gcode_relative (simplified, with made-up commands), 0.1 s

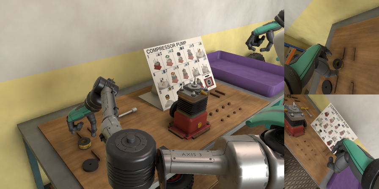R 418 -343 286, 0 1 -100, 93 38 1, 6, tips 17 32 106, 18 62 108, 6 44 74, -10 40 66, -21 39 59. L 640 392 70, 0 1 -100, -76 -64 0, 41, tips 15 -8 124, 16 -85 125, 6 -44 75, -10 -40 67, -21 -39 60. Base. Camera -26 659 578, 69 -56 -46, -63 -78 1

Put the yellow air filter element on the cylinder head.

T2 G91 G1 X-1.1 Y0.8 Z-6.0 A0.0 B0.0 C0.0 S41.4
